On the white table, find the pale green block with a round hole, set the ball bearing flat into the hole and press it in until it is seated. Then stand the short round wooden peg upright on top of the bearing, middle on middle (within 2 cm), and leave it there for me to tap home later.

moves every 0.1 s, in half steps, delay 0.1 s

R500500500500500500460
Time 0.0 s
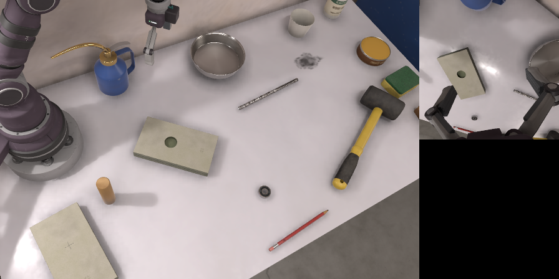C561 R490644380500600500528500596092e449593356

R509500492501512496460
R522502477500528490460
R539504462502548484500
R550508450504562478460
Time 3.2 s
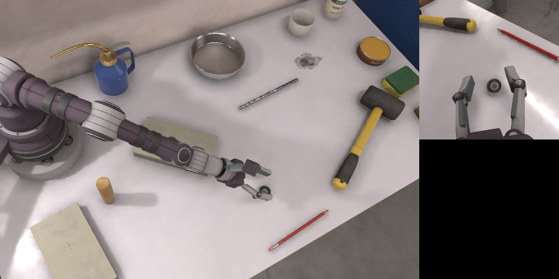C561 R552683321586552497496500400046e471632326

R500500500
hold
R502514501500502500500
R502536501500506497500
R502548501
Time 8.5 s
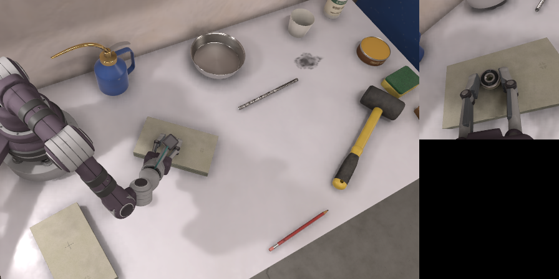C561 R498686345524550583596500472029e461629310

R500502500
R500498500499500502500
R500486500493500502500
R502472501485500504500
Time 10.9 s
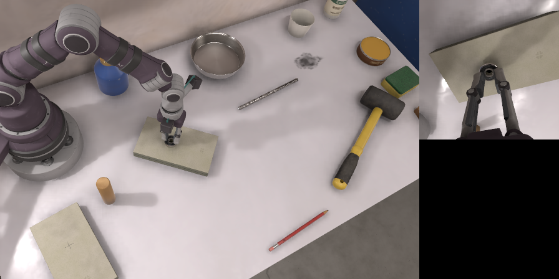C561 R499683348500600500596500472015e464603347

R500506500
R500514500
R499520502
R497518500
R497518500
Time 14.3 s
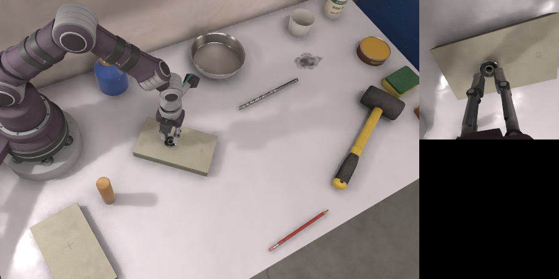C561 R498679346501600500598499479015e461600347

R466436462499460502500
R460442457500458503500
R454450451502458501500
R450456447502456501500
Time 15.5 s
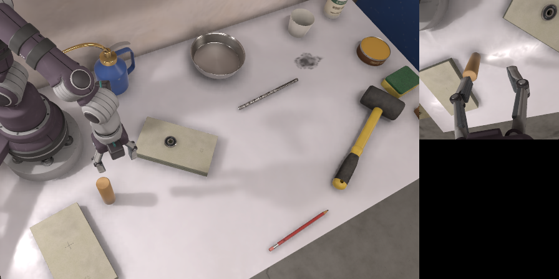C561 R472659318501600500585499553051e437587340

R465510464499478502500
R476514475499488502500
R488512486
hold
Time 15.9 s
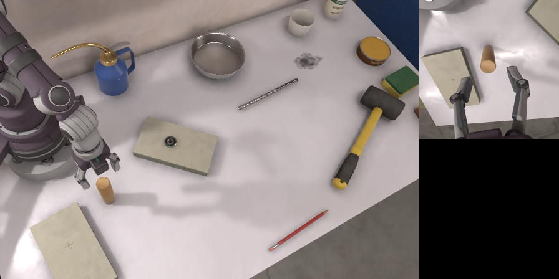C561 R467661313500600500579500561051e437587339

hold
R500500500
hold
R500504500
R500526503
R502550504
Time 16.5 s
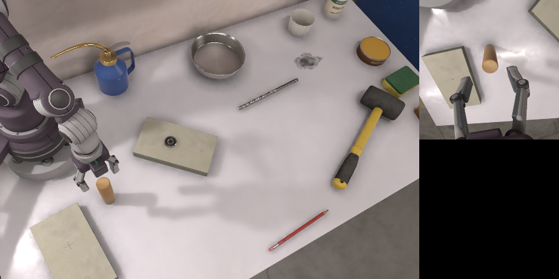C561 R467663313500600500579500561051e438587339

R501562506
R500558503500500500464
R499540502
R500522500
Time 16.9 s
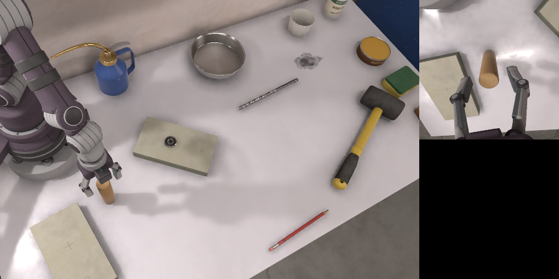C561 R467672314499600500579501561051e444589337

R500508500
hold
hold
hold
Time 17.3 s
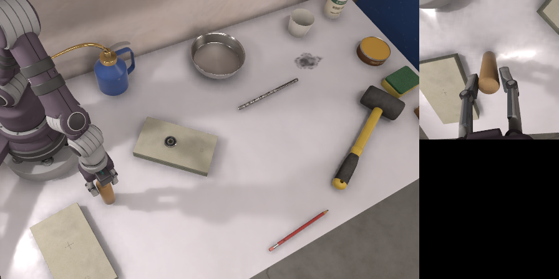C561 R467674314500600500579500561027e447590337

hold
hold
hold
R503478502500494500500
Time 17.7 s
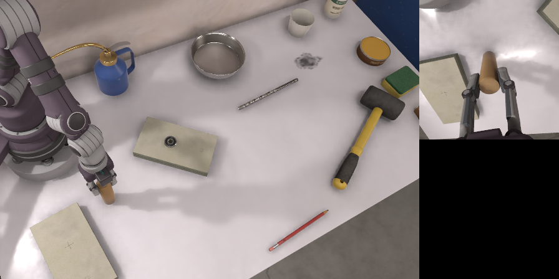C561 R467674314500600500579500561025e447590337

R510456510500486500500
R523440522500474500500
R534438535500466500500
R546444549500460500500
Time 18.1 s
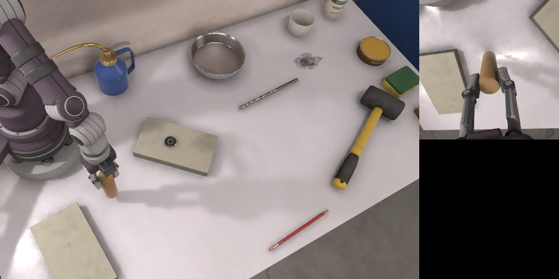C561 R469666316500600500572501569025e442588338

R552454557502460501500
R558466563502458501500
R561474566501458498500
R562482567501458498500
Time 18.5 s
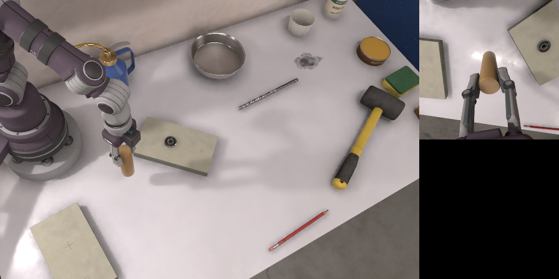C561 R479658326499600500553501585025e440587341

R564488568501458498500
R564494568502458501500
R562500567500458500500
R557508560501462498500
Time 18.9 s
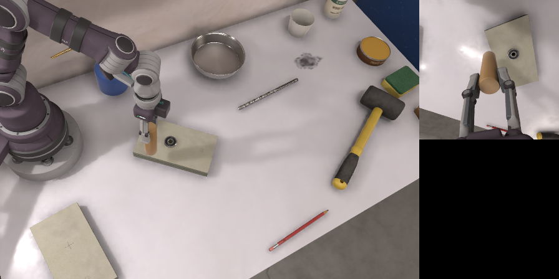C561 R491656339499600499526501596025e448590345

R548514553501468498500
R536518539501478498500
R524518525
R513514512
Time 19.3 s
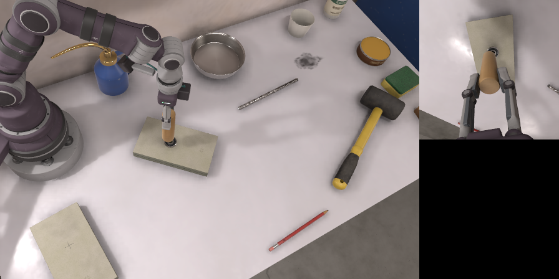C561 R498658347500600500512501599025e453593347

hold
R502502501
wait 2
R500516500
R500532500
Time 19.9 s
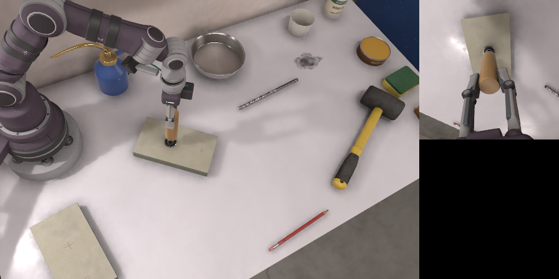C561 R499660348500600500511500599025e455595347

R497536500
R497528500
R500518500
R500512500
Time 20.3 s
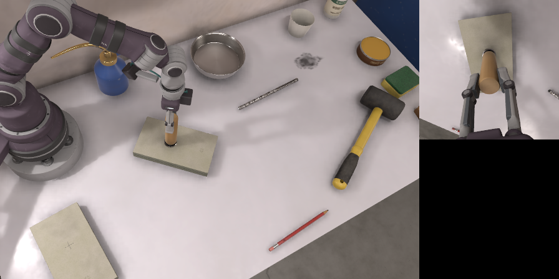C561 R498666348500600500511500599025e457596348

R500508500
R500504500
hold
R500502500
hold
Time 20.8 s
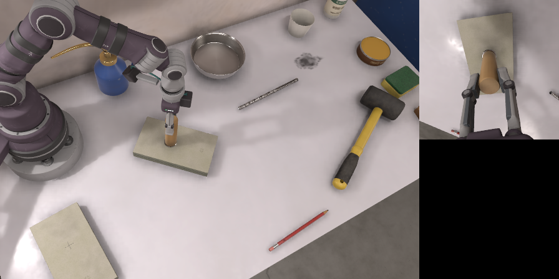C561 R499667348500600500511500599025e457596348

R500502500500500500516
hold
hold
hold
hold
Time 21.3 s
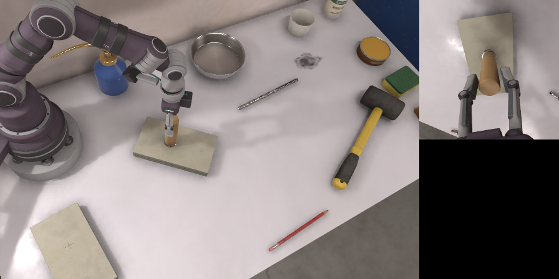C561 R499667348500600500511500599041e457597348

hold
R500494500500500500540
R500468500500500500540
R500438500500500500540
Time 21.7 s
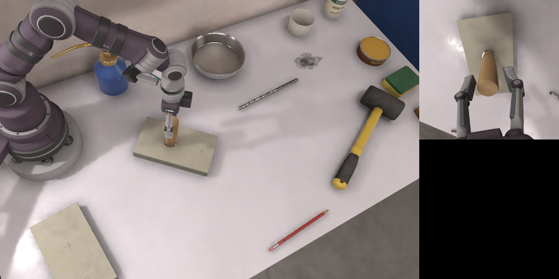C561 R499666348500600500511500599042e456596348

R500412500500500500540
R500404500500500500540
R500418500500500500534
R500442500
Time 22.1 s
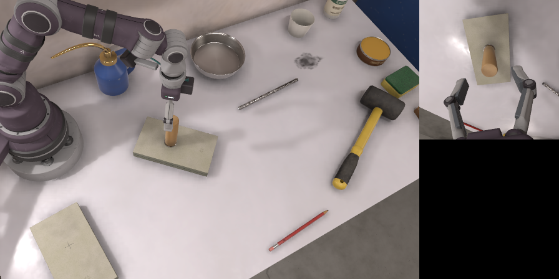C561 R499651348500600500511500599071e452593346

R500470500
hold
R500496500
hold
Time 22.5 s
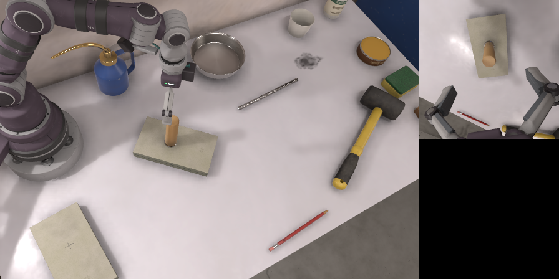C561 R499646348500600500511500599092e451592345

hold
hold
hold
hold
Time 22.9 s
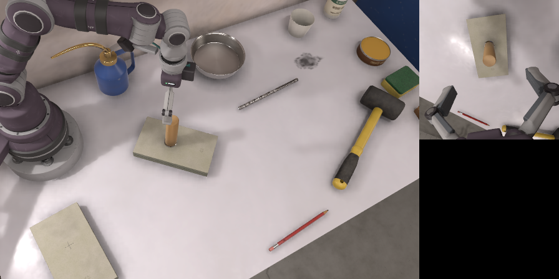C561 R498646348500600500511500599092e451592345

hold
hold
hold
hold
